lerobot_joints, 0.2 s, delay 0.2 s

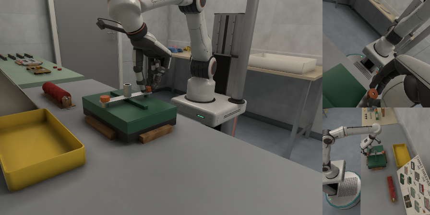R joints -14 26 76 -61 151 118, 522 97 937, 1 2 -100, -98 -22 -1, 20, tips 22 45 176, 34 88 178, 9 85 178, -14 57 87, -30 57 78. Torso joints 362. Camera 1016 686 1145, -65 -67 -35, -73 68 4
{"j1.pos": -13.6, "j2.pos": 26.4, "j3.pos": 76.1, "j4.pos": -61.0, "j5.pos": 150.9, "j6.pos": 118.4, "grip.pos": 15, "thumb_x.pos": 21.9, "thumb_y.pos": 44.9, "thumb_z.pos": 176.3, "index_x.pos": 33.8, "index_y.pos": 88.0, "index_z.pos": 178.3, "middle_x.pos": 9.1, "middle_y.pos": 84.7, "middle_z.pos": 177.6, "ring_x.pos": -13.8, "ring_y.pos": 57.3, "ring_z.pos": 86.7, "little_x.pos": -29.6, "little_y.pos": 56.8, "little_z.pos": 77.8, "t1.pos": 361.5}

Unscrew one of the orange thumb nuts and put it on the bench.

{"j1.pos": -24.5, "j2.pos": 16.6, "j3.pos": 90.1, "j4.pos": -69.0, "j5.pos": 127.0, "j6.pos": 94.1, "grip.pos": 3, "thumb_x.pos": 21.9, "thumb_y.pos": 55.9, "thumb_z.pos": 173.3, "index_x.pos": 32.8, "index_y.pos": 81.1, "index_z.pos": 176.2, "middle_x.pos": 8.1, "middle_y.pos": 79.7, "middle_z.pos": 175.6, "ring_x.pos": -14.2, "ring_y.pos": 58.7, "ring_z.pos": 81.6, "little_x.pos": -30.0, "little_y.pos": 58.5, "little_z.pos": 73.0, "t1.pos": 361.5}
